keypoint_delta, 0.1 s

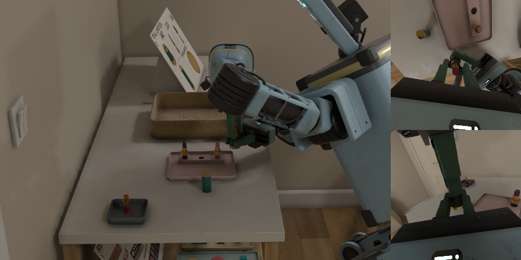R 87 805 1685, -73 -1 -69, -69 0 73, 25. L 92 771 1690, 1 100 0, 50 0 87, 34. Base. Camera 917, -1 41 91, 100 3 0

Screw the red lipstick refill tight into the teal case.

R500500500483500518517500483 L500500500496500502504500498 B500500500
